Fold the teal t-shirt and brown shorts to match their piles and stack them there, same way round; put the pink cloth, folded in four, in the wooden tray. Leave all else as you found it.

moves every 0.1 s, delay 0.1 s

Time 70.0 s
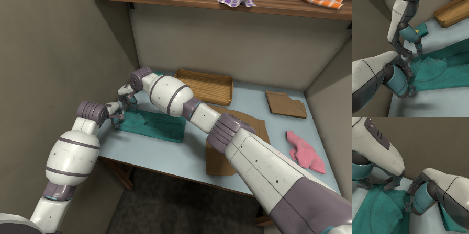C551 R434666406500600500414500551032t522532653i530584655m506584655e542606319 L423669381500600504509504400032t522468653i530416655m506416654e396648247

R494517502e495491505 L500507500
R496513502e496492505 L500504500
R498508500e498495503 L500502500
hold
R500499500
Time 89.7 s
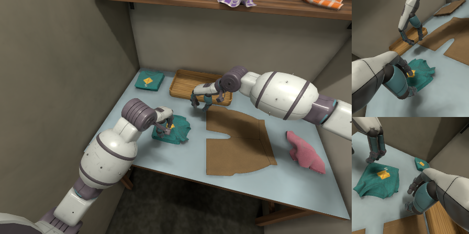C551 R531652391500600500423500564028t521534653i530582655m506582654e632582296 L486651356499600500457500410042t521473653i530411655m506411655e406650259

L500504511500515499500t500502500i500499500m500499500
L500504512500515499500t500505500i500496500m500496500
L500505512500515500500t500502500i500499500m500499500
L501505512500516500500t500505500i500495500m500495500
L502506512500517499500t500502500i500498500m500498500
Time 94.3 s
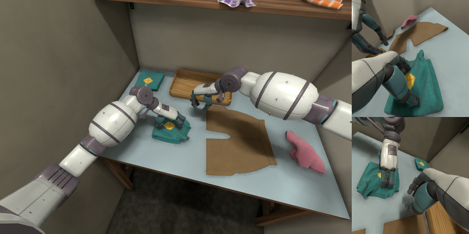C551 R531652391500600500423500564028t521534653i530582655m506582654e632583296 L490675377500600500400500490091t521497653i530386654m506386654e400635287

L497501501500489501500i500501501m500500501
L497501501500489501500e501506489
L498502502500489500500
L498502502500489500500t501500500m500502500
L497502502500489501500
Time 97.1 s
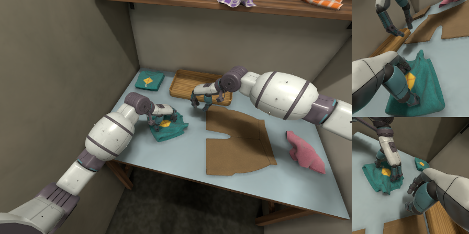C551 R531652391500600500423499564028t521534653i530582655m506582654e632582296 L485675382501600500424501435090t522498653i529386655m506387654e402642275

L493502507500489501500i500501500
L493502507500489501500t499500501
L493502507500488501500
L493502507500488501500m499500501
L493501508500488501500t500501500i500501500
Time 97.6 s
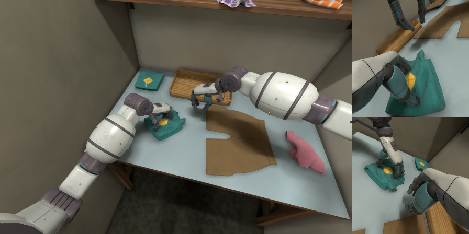C551 R531652391500600500423499564028t521534653i530582655m506582654e632582296 L482675386501600500439501421090t521498654i530387655m506387654e405644272

L492501508500488501500t500495500i500504500m499502500
L492502508500487501500t500488500i500509500m500505499
L492502508500487500500t501481500i500512500m500507499
L493502507499487500500t500487500m500506500
L493502507499488501500t500493499i500507500m500506500
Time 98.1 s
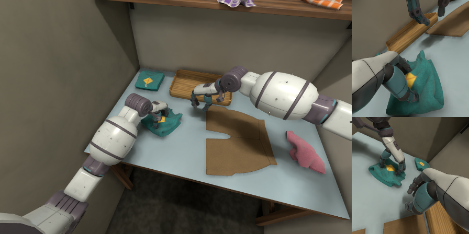C551 R531652391500600500423500564028t521534653i530582655m506582654e632583296 L478675390501600500458501409067t522483654i530397655m506394654e409647271

L493501507500488501500i500505500m500506500
L493502507500488501500t500500499i500504500m500506500
L493502507500488501500i500504500m500505501
L493501507500488501500m500504501
L493502507500489501500
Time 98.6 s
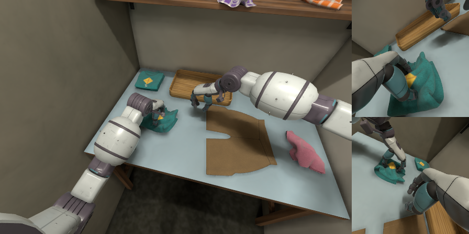C551 R531652391500600500423500564028t521534653i530582655m506582654e632582296 L475675393501600500478501402059t522482653i530404654m506402654e415649270

L493502507500489501500i500501500m499502500
L493501506500490501500i500501500m499502500
L494502505499490501500
L495502505499491501500m500501500
L495502505500492500500
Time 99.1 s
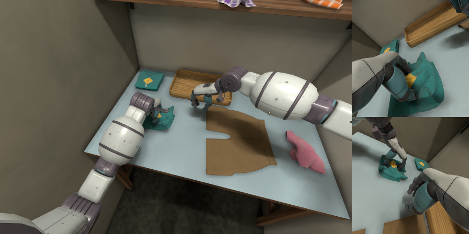C551 R531652391500600500423500564028t521534653i530582655m506582654e632582296 L472675396500600500496500400056t522482653i530406654m506405654e420650270

L496502505500493500500t500499500
L496502504500493501500
L496501504500494501500
L496502503499495501500
hold
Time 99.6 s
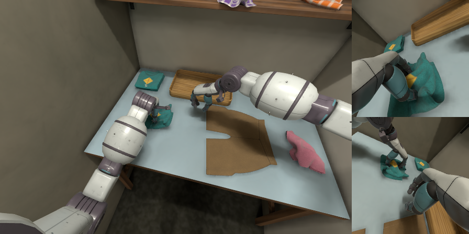C551 R531652391500600500423500564028t521534653i530582655m506582654e632582296 L470675398500600500506500400056t522482653i530406654m506406654e424651271

L499501501500499500500
hold
hold
L499496501
L499490501
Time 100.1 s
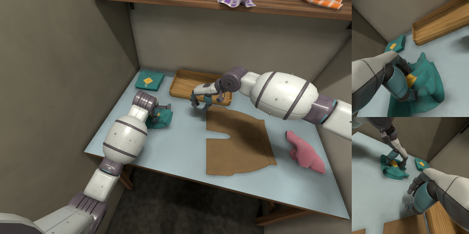C551 R531652391500600500423500564028t521534653i530582655m506582654e632583296 L470675398500600501507501400056t522482653i530406654m506405654e424651271

L499485500t500503501i500495501m500496501
L499482499t499500500i500498500m500498500
L498482499t500503500i500494500m500494500
L497483497501501500500t500499500i500499500m500498500
L493485492503502500500t500503500i500495500m500495500
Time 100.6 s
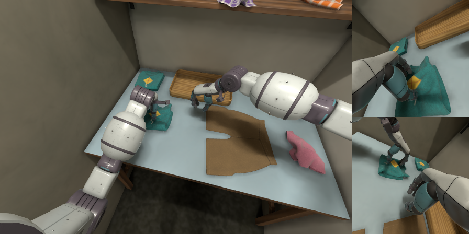C551 R531652391500600500423499564028t521534653i530582655m506582654e632582296 L469666397500600501507501400063t521484653i530401655m506400654e423650272

L489486486505502500500t500501500i500499500m500499500
L484487481505502500500t500503500i500497500m500497500
L482489476505503500500t500498500i500502500m500502500
L481492473505503501500t500496500m500501500
L483494472505503501500t500490499i500506499m500503499
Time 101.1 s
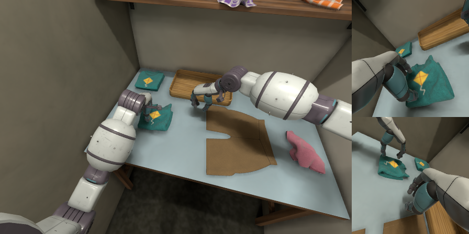C551 R531652391500600500423499564028t521534653i530582655m506582654e632582296 L461659387500599511502511401063t521484653i530400655m506400654e413651260

L485496473504502500500t500498500i500502500m500502500
L488497474503502500500t500497500i500504500m500505500
L490499475502502500500t500497500i500504500
L490499476502502500500i500505500m500505500
L490499477502502500500i500505500m500505500
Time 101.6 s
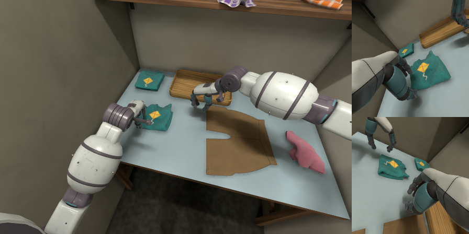C551 R531652391500600500423499564028t521534653i530582655m506582654e632582296 L454657374500598518498518402051t522477653i530406654m506405654e403652244

L492500477t500497500i500504500m500505500
L493500479501501500500t500497500i500505500m500504500
L494500482502501500500t500497500i500505500m500504500
L495500485t500497500i500504500m500504500
L497500488501501500500t500497500m500504500
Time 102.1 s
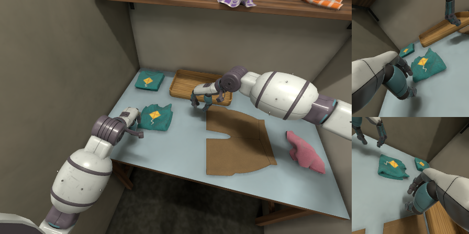C551 R531652391500600500423499564028t521534653i530582655m506582654e632583296 L450657363501598521496521402040t522473653i530414655m506412654e398650232

L499500493t500496500i500501500
Lt500495499i500504499
Lt499500500i500501500
Lt500499500i500501500
Lt500501501i500498501
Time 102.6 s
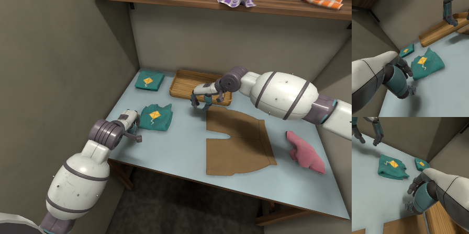C551 R531652391500600500423500564028t521534653i530582655m506582654e632582296 L450657362501598521495521402034t521470653i530416654m506414654e397650230

R499500500e497513497 Lt500496500i500502500m500501500
Re494525492 Lt500500501i500499500
Re491532490 Lt500501500
Re490531489 Lt500502500
Re488531489
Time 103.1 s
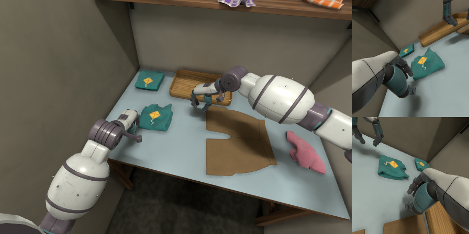C551 R531651391499600500423499564028t521534653i530582655m506582654e630591293 L450656361501598521495521402034t521469654i530415654m506415654e397650230

R500501500e486531490 L499501500
Re484531490 Lm500499500
R500501500500501499500e482532490
Re480531490
Re478530490
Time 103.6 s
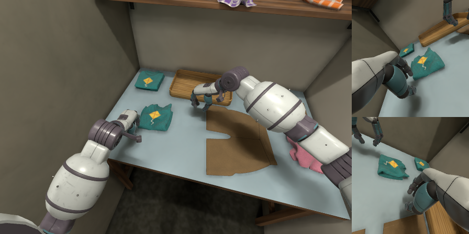C551 R531652391499600500423500564028t521534653i530582655m506582654e620611286 L450657361501598521495521402034t521469653i530415654m506414654e397650230

Re476529491
R500500500e474529491
Re472528492
Re470527492
Re470523493
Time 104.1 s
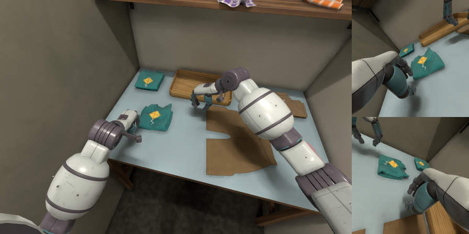C551 R531652391499600500423499564028t521534653i530582655m506582654e606626281 L450657361501598521495521402035t521469653i530415654m506414654e397650230

R500501500
hold
hold
R499500500
hold
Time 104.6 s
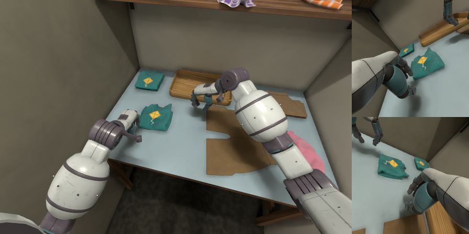C551 R531652391500600500423500564028t521534653i530582655m506582654e602629280 L450657362501598521495521402035t521469653i530415654m506414654e397650230

hold
R496500497
R491501493501501500500m500501500e496507495
R487502489502502500500e494509492
R485502487502502500500e495509491
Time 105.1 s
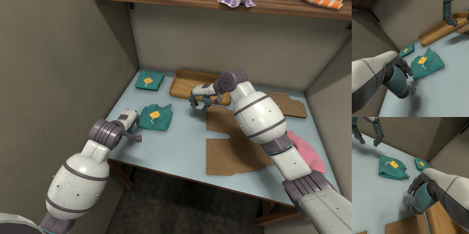C551 R528653388500600501424499565028t521534653i530582655m506583654e601632278 L450657361501598521495521402035t521469653i530415654m506414654e397650229

R483500486502502499500
R481503484502502499500t500499500i500501500
R478503483502502500500
R477502482503503500500
R475502480503503500500
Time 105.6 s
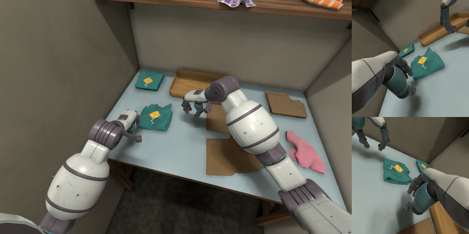C551 R517653380501600506427497568030t521533653i530583655m506583654e597636273 L450657362501598521495521402035t521469653i530415654m506414654e397650230

R475503479503503499500i500501500m500501500
R475502479503503499500
R474503479503503500500t500499500
R473503479503503500500
R473503478503503499500m500501500
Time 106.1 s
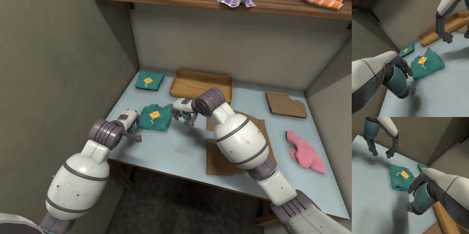C551 R503655369502599511431493572031t521532653i530584655m506584654e591643266 L450657362501598521495521402035t521469653i530415654m506414654e397650230

R473503478503503499500
R474503479503503500500i500501500
R476503481503503500500
R476502481503503499500
R478502482502502499500
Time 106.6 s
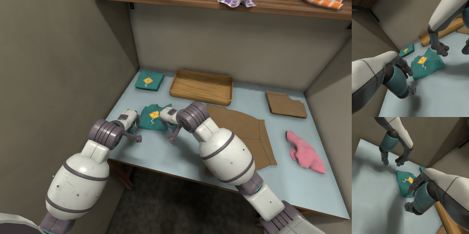C551 R491656360504599516435490576032t521532653i530585655m506585654e584648260 L450657362501598521495521402035t521469653i530415654m506414654e397650230

R479503483502502500500t500499500
R482503486502502500500
R484502487502502500500
R487501489502502500500
R490501491
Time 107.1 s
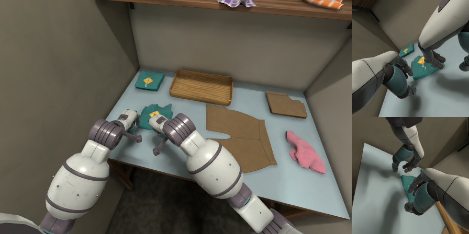C551 R481657352505598520439487578033t521531653i530585655m506585654e575652254 L450657362501598521495521402035t521469653i530415654m506414654e397650230

R494501495
hold
hold
hold
B504499500
B516497501
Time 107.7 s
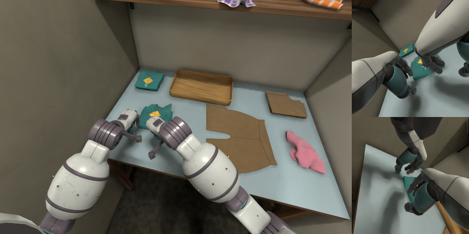C551 R479657350505598520439487578033t521531653i530585655m506585654e574653254 L450657362501598521495521402035t521469653i530415654m506414654e397650230

B531495502
L502502505499500500500 B545492502
R501504506 B552491502
L501503504 B551491502
B542493502
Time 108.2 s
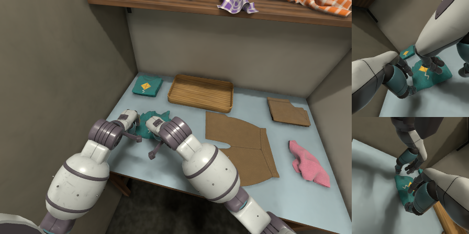C551 R479657350505598520439487578033t521531653i530585655m506585654e574653255 L450657361501598521495521402035t521469653i530415654m506414654e397650231

B528495502
R499497495501500499500 B512498501
hold
hold
hold
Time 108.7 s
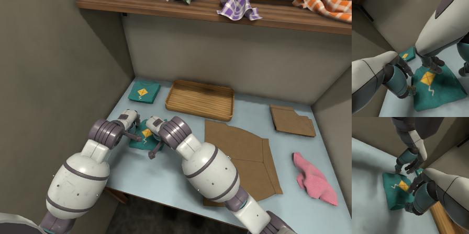C551 R479657350506598520439488578033t521531653i530585655m506585654e573653253 L450657361501598521495521402035t521469653i530415654m506414654e397650230

hold
hold
hold
hold
hold
